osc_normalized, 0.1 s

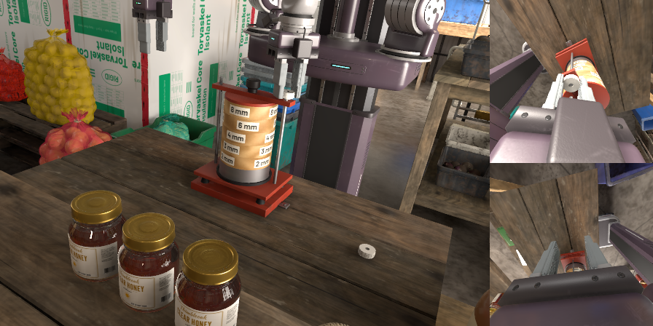R 303 -388 1057, 0 0 -100, -100 0 0, 50. L 336 18 1032, -1 0 -100, 81 -59 -1, 31. Base. Camera 1095 343 1241, -80 -43 -42, -51 86 9

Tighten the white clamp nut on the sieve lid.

[0.000, 0.000, 0.000, 0.000, 0.000, 0.000, -0.07, -0.002, 0.001, 0.000, -0.002, -0.001, -0.360, 0.97, 0.000, 0.000, 0.000]
